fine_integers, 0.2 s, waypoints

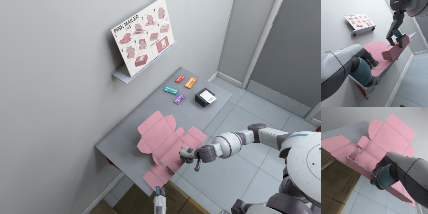R 515 -7 903, -2 2 -100, 100 1 -2, 0, tips 23 47 153, 31 65 154, 7 64 153. L 498 267 914, 40 -45 -80, -57 55 -61, 39, tips 21 -28 153, 30 -88 155, 6 -88 155. Base. Camera 265 448 2212, 41 -42 -81, -76 -64 -5
51505,-663,90284,-21899,-22156,-29,0,2266,4705,15252,3086,6534,15428,681,6428,15302,49823,26679,91380,-10684,25798,-8905,3929,2119,-2836,15314,2996,-8833,15459,591,-8778,15451,0,0,0

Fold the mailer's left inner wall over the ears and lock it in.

51557,-639,90222,-21846,-22163,49,0,2134,7675,13956,2904,4778,14641,687,6061,15158,49183,29813,88126,-7952,26274,-10779,3963,2143,-2823,15279,2992,-8845,15467,619,-8778,15474,-1,2,2
